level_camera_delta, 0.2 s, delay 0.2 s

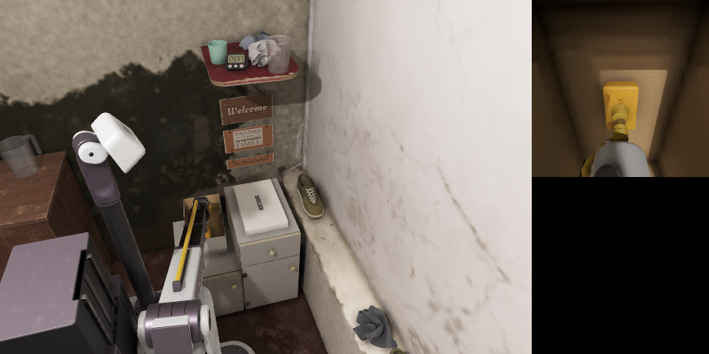R -342 1408 1304, 0 100 0, -91 0 -42, 0. Camera 1443, -2 63 78, 100 2 0

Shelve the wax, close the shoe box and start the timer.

R500402500500500500500
